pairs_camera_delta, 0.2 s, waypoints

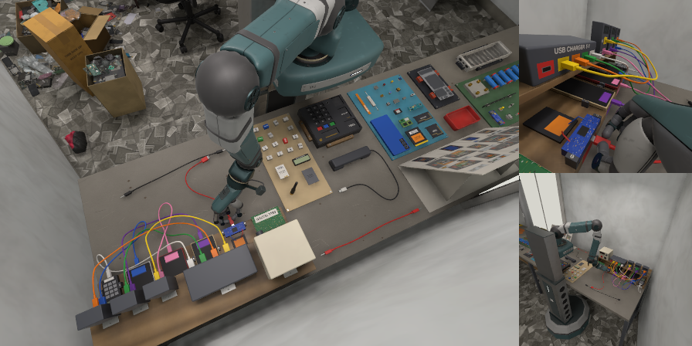R -93 157 860, 17 75 64, -92 36 -18, 1, tips 17 35 107, 19 57 109, 7 45 62. Base. Camera 1690, 3 -38 -93

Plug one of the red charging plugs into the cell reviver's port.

position x=+0 y=+2 z=-1 rotation rx=-0.3 ry=-0.3 rz=+0.3 grip=-1 thumb thumb_x=+4 thumb_y=+23 thumb_z=-16 index index_x=+5 index_y=-21 index_z=-16 middle middle_x=+0 middle_y=+0 middle_z=+1 | base forward=+0 left=+0 turn_left=+0.0
